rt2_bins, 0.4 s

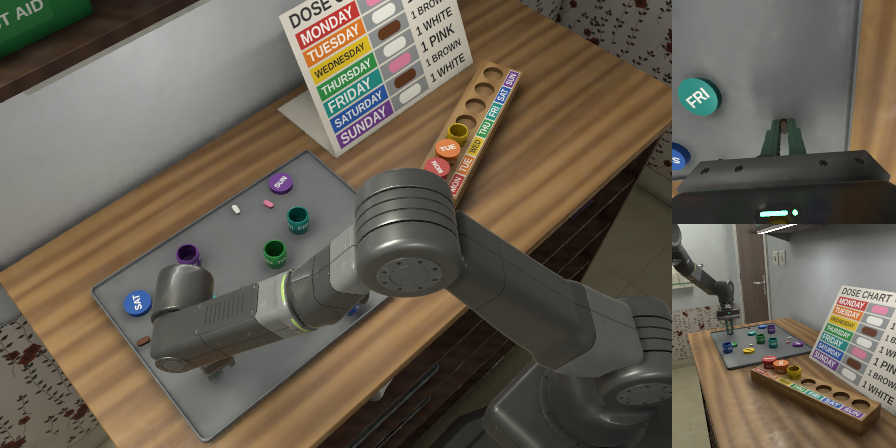R 512 405 859, 0 0 -100, -100 8 0, 10. Base. Camera 45 540 1856, 44 -39 -81, -68 -74 -2

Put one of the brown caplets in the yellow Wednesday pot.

0 128 128 148 128 128 128 254 128 128 128
